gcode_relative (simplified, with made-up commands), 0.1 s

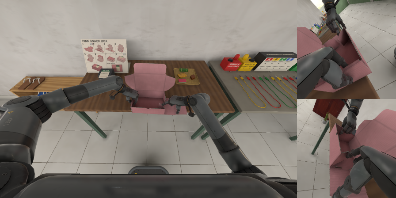R 515 -153 833, 10 17 -98, 52 83 20, 71, tips 17 -13 122, 29 105 123, 6 44 75, -13 40 67. L 565 105 830, 1 -3 -100, -3 100 -3, 2, tips 16 -28 124, 24 -48 123, 6 -45 60, -14 -43 56. Base. Head 0 52. Camera 122 0 1426, 62 0 -78, 0 -100 0

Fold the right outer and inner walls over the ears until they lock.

T1 G91 G1 X0.7 Y-12.7 Z0.0 A0.4 B-0.1 C0.0 S71.1
T2 G91 G1 X0.0 Y0.0 Z0.0 A0.0 B0.0 C0.0 S0.0
